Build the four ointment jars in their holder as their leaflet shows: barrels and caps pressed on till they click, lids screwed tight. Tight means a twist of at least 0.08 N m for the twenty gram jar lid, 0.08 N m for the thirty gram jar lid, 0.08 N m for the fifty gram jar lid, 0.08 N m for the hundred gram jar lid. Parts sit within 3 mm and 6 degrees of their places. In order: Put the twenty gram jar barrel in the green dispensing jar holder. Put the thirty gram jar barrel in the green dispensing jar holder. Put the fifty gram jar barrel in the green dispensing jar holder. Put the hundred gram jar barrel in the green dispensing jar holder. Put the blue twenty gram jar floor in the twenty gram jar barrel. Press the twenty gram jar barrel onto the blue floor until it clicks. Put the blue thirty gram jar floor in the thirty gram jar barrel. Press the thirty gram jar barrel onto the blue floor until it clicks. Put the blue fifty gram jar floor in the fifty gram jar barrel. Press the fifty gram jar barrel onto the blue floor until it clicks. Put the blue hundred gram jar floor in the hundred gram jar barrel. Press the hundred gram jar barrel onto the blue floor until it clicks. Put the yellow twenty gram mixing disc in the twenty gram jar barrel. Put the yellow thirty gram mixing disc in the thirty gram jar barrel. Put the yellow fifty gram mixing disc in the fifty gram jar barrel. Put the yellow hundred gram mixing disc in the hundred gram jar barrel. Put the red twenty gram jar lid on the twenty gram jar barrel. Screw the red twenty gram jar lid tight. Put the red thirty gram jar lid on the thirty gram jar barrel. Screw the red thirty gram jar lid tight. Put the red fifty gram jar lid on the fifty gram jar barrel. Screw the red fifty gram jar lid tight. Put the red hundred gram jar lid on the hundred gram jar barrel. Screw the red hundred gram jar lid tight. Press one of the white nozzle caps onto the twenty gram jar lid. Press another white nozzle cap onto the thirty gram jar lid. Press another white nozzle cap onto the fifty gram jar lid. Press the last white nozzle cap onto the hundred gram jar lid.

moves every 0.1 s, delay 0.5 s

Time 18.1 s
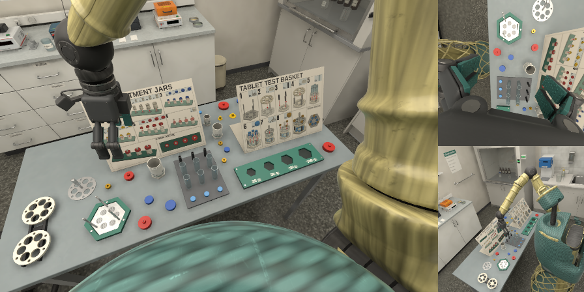C551 R435594336491599492488507599112e533461324 E480551

Re499499498
R500500500
hold
hold
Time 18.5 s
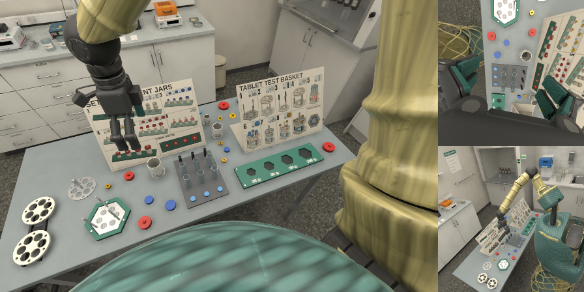C551 R442593342499600499485501599112e534460323 E480551

R500500500
R501501502
R503502505
R508505511500499500500
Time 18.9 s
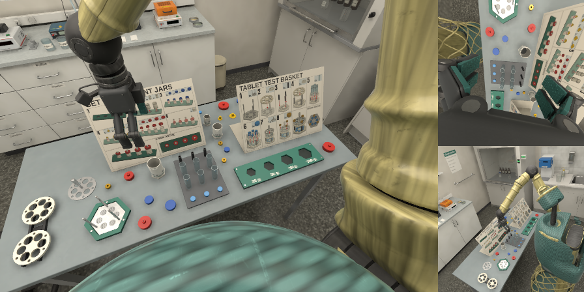C551 R442593343500600499485500599112e534460322 E480551

R514508518500499501497
R520511526500498501500
R524513532500498501488
R527516535500498502500e525515523
R528517538500498502483
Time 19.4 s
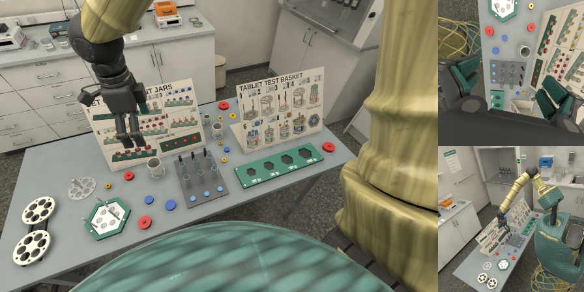C551 R444594346500600500484500599112e536461324 E480551

R529517539500498501500
R529517538500498501478
R528518538500497502500
R528518539500497502482
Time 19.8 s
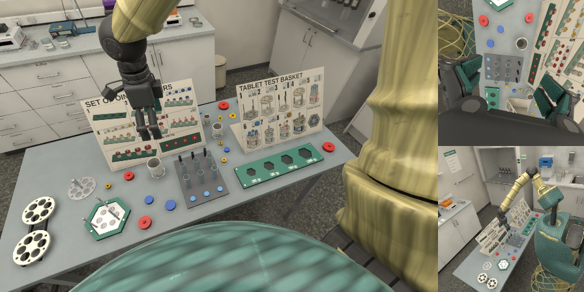C551 R454600359498600499482500598100e545466332 E480551

R529519539500498502500e527523520
R527518540500498502493e526524519
R525519539500497501500e523525519
R524520539500497501500
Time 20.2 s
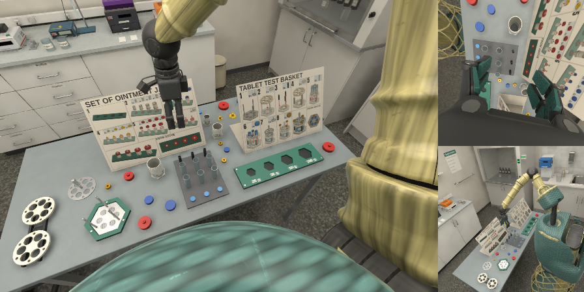C551 R466607374495600498479501598067e557474342 E480551

R521523540500498502500
R517525541500498502500
R512527541501498502500
R506529540501498502500
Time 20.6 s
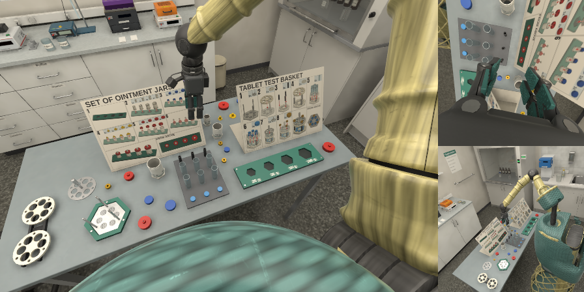C551 R478615391492600497475501597050e568486351 E480551

R499532537500497502500
R495534534
R493536528501498501500e488534520
R491535522501498502500
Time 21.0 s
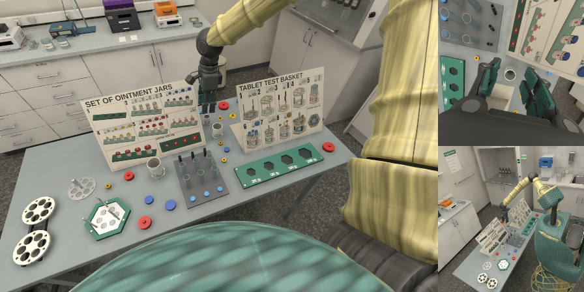C551 R488628412489599495471501596050e574499360 E480551

R492529515
R494522508
R495514503
R497508500
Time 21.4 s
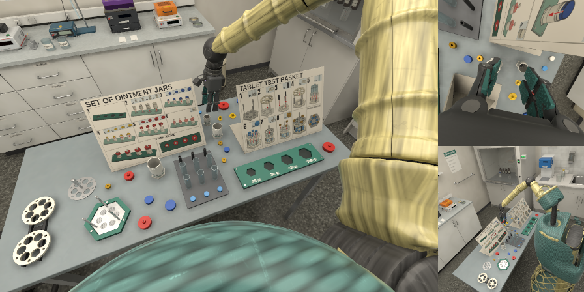C551 R487643427488599494467501594050e571514369 E480551

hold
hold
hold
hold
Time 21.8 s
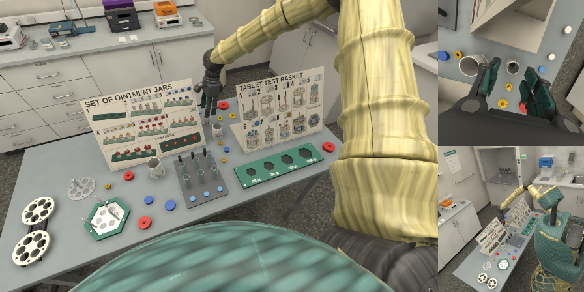C551 R485653431486599494466501594050e567523374 E480551

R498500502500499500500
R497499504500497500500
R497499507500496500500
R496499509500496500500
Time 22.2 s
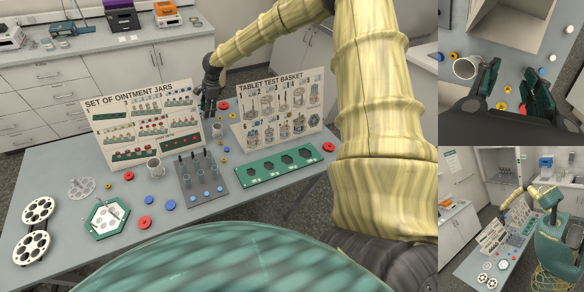C551 R485654432486599495466500594050e566523374 E480551

R496500507500497500500
R497499505500498500500
R499499502500498500500
hold
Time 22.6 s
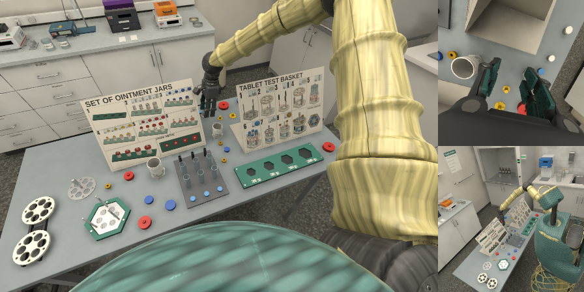C551 R484654434486599494463500593050e566524375 E480551

hold
hold
R500499501500501500500
R500497502500503500500
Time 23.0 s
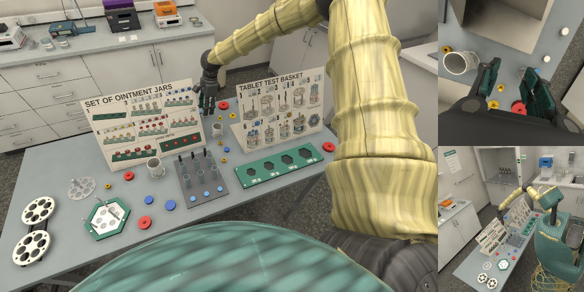C551 R483654436486599493459500591050e565526376 E480551

R500495504500506499500
R500492506500508498500
R500490509500511497500
R500488511499514497500
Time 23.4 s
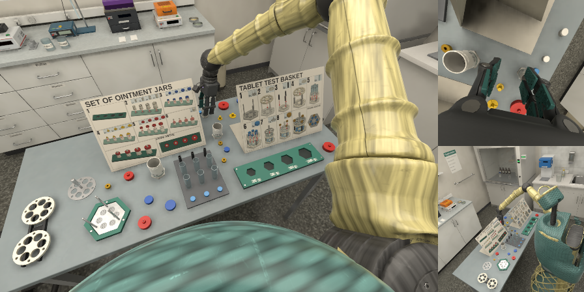C551 R483654436486599494459500591050e565526376 E480551

R500487511499517497500
R500487511500518497500e489491498
R498487510500517497500
R497486509500517497500
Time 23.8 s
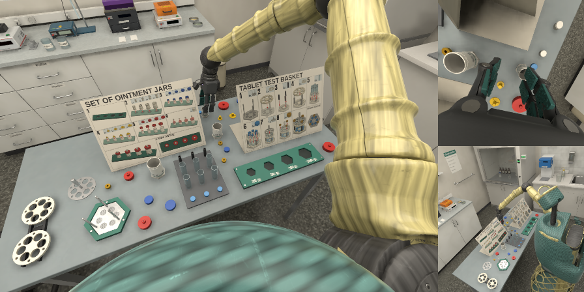C551 R483650440489599495474502596050e562524375 E480551

R496488507500517497500
R496492504500516497500
R496498503500516497500
R496504501500516497500
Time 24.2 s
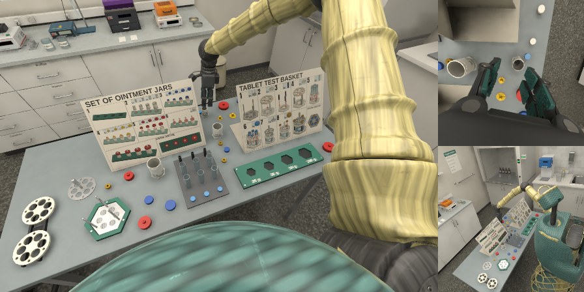C551 R483644445492600497500503600050e557520374 E480551

R496511500501516497500
R496515500501516497500
R497516499501514498500
R498517499501513498500
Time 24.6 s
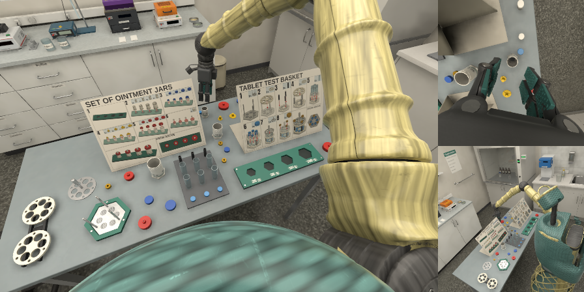C551 R482642447495600498523503597050e550516373 E480551

R499516499501510498500
R499513499500506499500e494508503
R499508500500503500500
R500505500
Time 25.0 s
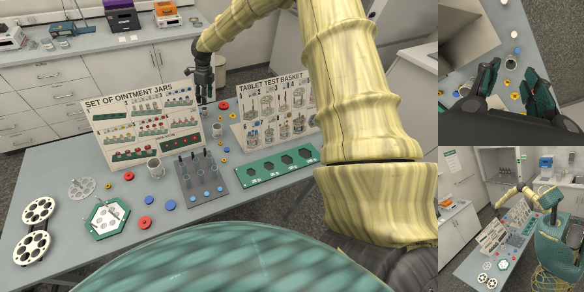C551 R480648447498600499545501589050e542517373 E480551

hold
hold
hold
hold
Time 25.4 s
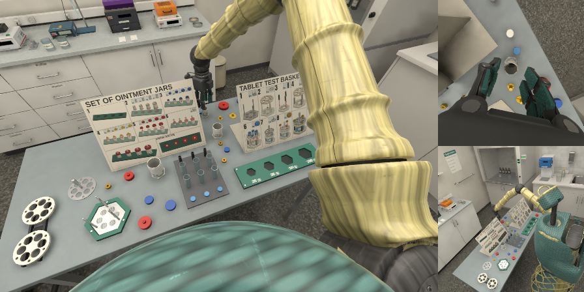C551 R480654446500600500555500584050e538519374 E480551

hold
hold
R500503500
R500507500
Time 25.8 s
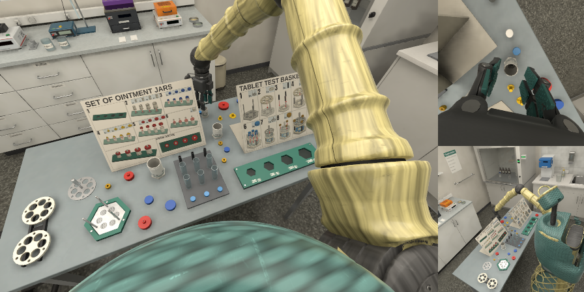C551 R480654446500600500555500584050e538520374 E480551

R500513499
R499516499
R499516500
R499514500
R500511499
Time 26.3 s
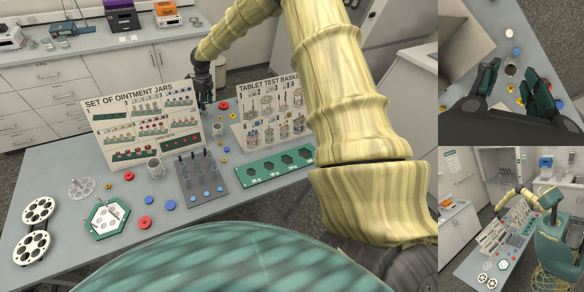C551 R480656447500600500555500584050e538521374 E480551

R500507499
R500503500
hold
hold
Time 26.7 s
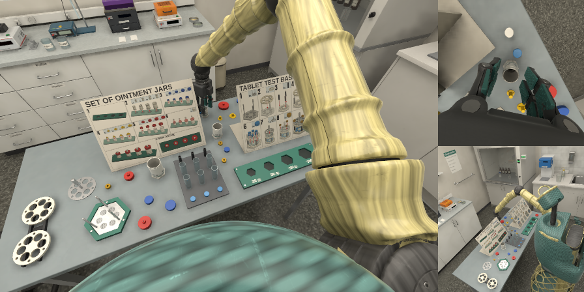C551 R480663446500600500555500584050e536525376 E480551

R500499499500500500460
R500500499500500500460
R500500500500500500460
R500500500500500500470
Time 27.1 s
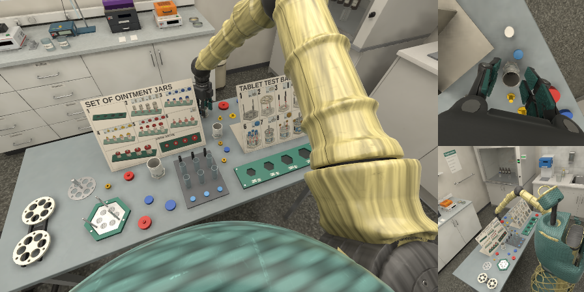C551 R480665446500600500555500584050e535526376 E480551

hold
hold
R500497500
R500493500
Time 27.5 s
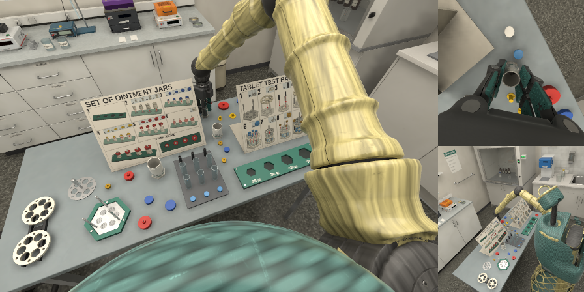C551 R480665446500600500555500584029e535526376 E480551

R502486500500499500500
R504480499500498500500
R508473497500495500500
R513469495500493500500e521478492
R519464491500490500500e528474490
R522463485500488500500e531470486
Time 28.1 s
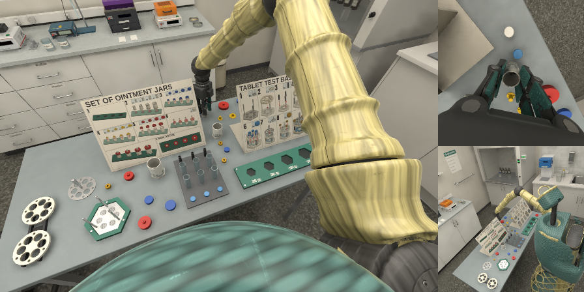C551 R480663446500600500554500584029e536524375 E480551

R522463476499486499500e532468483
R521465468499485499500
R518469462499484500500
R516475457499483500500
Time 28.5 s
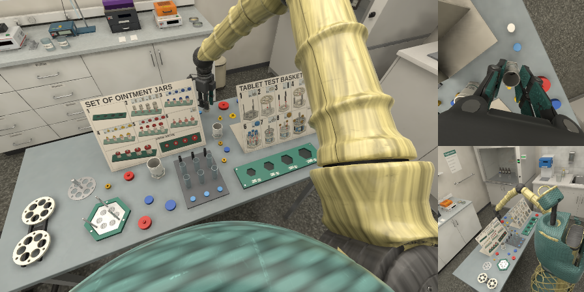C551 R485651445500600501547500588029e545514372 E480551

R515482453499483499500
R514489451499483499500e527479480
R515496450499483500500
R516502449499482500500
